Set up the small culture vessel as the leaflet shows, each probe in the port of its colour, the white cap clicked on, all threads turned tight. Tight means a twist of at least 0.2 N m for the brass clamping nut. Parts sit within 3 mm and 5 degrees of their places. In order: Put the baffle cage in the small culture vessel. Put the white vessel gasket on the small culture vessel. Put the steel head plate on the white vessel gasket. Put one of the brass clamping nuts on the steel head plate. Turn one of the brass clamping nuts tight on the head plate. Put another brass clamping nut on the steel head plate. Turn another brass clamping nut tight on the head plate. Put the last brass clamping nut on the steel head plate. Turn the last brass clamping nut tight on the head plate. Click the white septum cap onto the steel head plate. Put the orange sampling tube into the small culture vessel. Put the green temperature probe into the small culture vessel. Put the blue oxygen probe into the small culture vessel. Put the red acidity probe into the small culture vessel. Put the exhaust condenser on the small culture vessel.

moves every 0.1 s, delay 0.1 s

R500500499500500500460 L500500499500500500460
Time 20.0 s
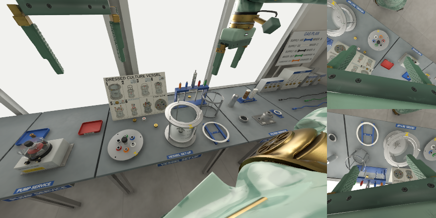C542 R554543349500600500417500444110e600496294 L459523307499600500417499444110e426487245 E466542

R502504502500496500460 L502507500501501499460
R504509507500490500460 L506517501502503498460
R506517513500483500460 L511530503503505496475
R509525518500476500460 L515542504504507494500
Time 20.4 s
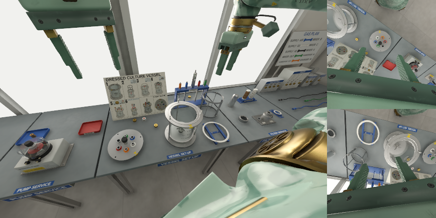C542 R555546351500600500424500436047e601499296 L461528307501600502415502447057e423489246 E466542

R511529521500472500480 L517549503505509493500
R512530522500470500500 L517550503505509493500
R512530522501469499500 L517549503505508494500
R512531522501469499500 L517547503506508494500
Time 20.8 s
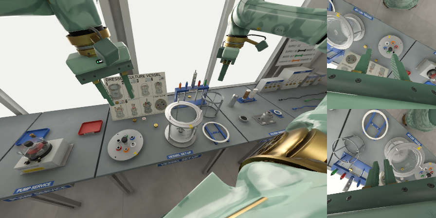C542 R560559360500600499458499409012e604513304 L469550309512599508410514459045e413501250 E466542

R512531522501469500500 L514539502505507495500
R512530522501469500500 L509528502503505496500
R512530522501469500500 L505515501502503498500
R511530522501469500500 L502505499
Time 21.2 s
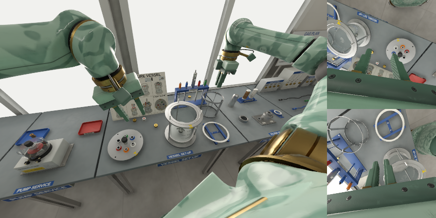C542 R565573370500600499505499400012e604525309 L474565310520597513408523468045e408513254 E466542

R511530522501469499500
R512530523501469499500
R511530523501469500500
R511530523501469500500
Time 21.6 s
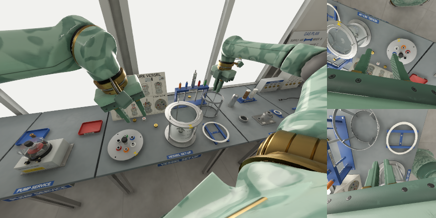C542 R571589381500600499556499417012e599527315 L474566310520597514408523469045e408514255 E466542

R510529523501470500500
R509527521501471500500
R507522517501476500500
R505515513501484500500
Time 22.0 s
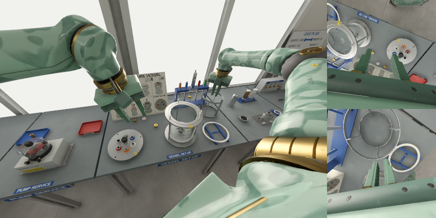C542 R576601390500600499585499447012e591529322 L474566310520597513408523469045e408514255 E466542

R502508508502491500500
hold
hold
R500499499500500500500
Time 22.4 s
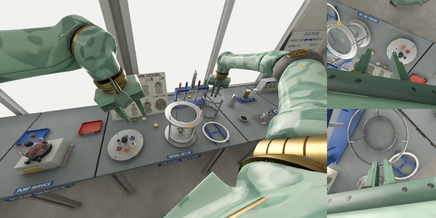C542 R576603392500600500589500454012e590530323 L474566310520597513408523469045e408514255 E466542

hold
hold
R500504498
R499512496
R499518495
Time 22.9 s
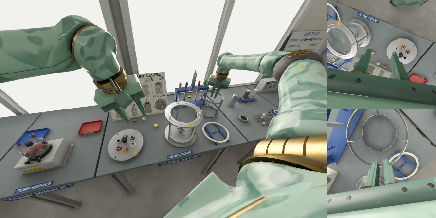C542 R576605392500600500589500454012e590530323 L474566310520597513408523469045e408514255 E466542

R500520497 L500500500
R500519498500500501500
R500518499
R502524500
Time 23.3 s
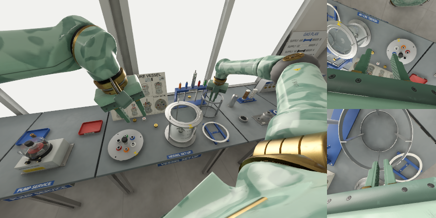C542 R576611392499600501589502455012e590533325 L474566310520597514408523469045e408514256 E466542

R504529500
R505531500
R502505505499500500500
hold
